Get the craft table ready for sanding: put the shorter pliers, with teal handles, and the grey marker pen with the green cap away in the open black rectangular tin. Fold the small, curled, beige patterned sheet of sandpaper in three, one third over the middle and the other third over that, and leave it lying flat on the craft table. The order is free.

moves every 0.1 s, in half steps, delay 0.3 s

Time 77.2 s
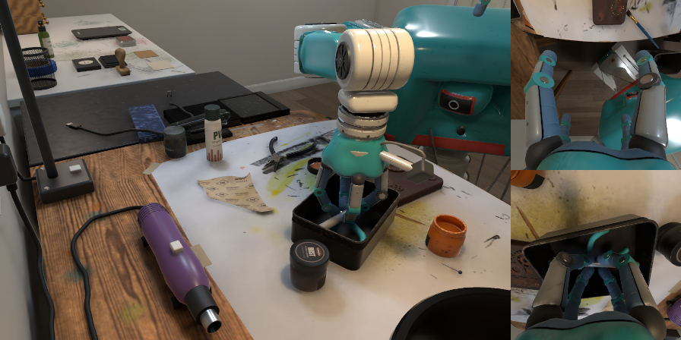C531 R534584360500600501400500508014t500487622i512500622m500514622r487500622e531545431 L604524404500600500404500528126t500573623i573500623m500427623r427500623e668502415

R501502503
R501506503
R499508502
R500508500
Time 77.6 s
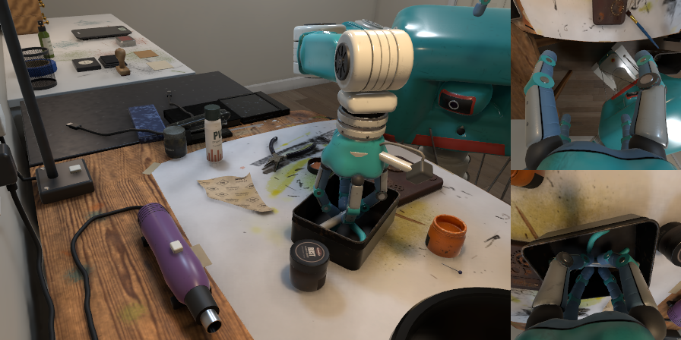C531 R534584360500600500400500508014t500487622i512500622m500514622r487500622e530545431 L604524405500600500404500528126t500573623i573500623m500427623r427500623e668502415

R502508501
R501510503
R499496502m501487493
hold
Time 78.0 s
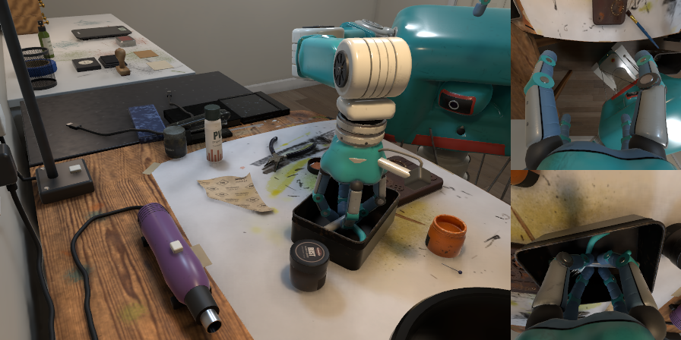C531 R534586360500600500400500508013t500487621i512500622m500514622r487500622e530547431 L604524405500600500404500528126t500573623i573500623m500427623r427500623e668502415

hold
hold
hold
Rm501487493r513499493
